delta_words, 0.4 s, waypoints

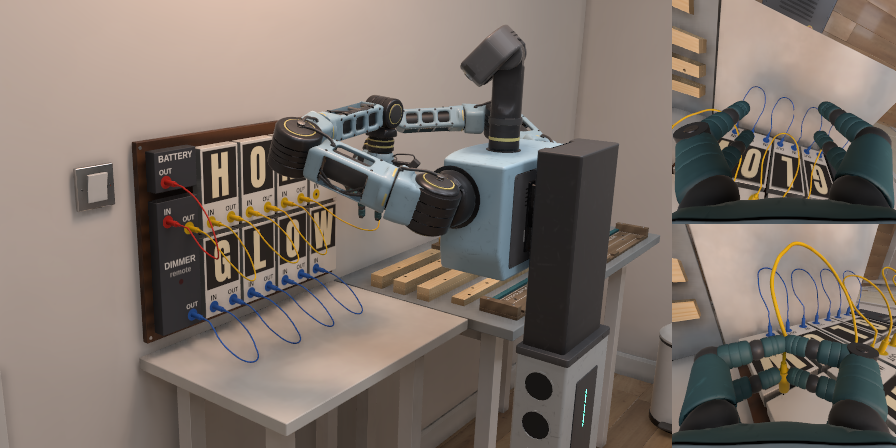R 55 483 1950, -33 87 -38, -55 -50 -67, 0, tips 19 -4 106, 19 6 107, -19 10 106, -19 -10 106. L 93 442 1716, -5 100 3, -32 2 -95, 69, tips 19 43 129, 19 -43 129, -19 -43 129, -19 43 129. Base. Camera 741, 0 27 96, 100 -1 0

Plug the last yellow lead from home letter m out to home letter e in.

R left 32 down 5 near 29 tipaway 0t499512489i500481479m500481482r500519482 L left 1 down 21 near 43 tipnear 1 ccw 5 tipright 1 open 1t500500500i500500500m500500500r500500500 B500500500
